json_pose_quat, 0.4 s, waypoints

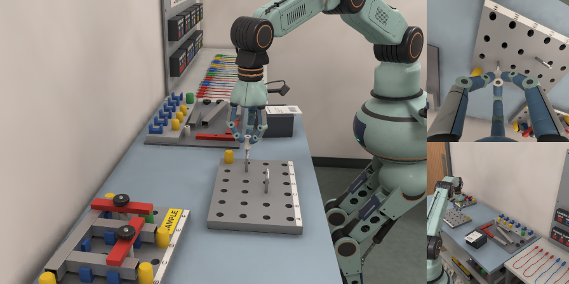R 451 479 973, 1 -1 -100, 17 98 -1, 13, tips 0 -14 146, 13 7 147, -13 7 146. Base. Camera 433 1397 1370, 10 -91 -41, -99 -11 0
{"arm": {"position": [0.451, 0.479, 0.973], "rotation": [0.003, 0.087, 0.996, -0.004], "gripper": 0.013, "thumb": [0.000, -0.014, 0.146], "index": [0.013, 0.007, 0.147], "middle": [-0.013, 0.007, 0.146]}, "base": [0.000, 0.000, 0.000]}

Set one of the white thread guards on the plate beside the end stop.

{"arm": {"position": [0.451, 0.479, 0.959], "rotation": [0.004, 0.086, 0.996, -0.003], "gripper": 0.000, "thumb": [0.000, -0.008, 0.144], "index": [0.006, 0.002, 0.143], "middle": [-0.005, 0.003, 0.142]}}
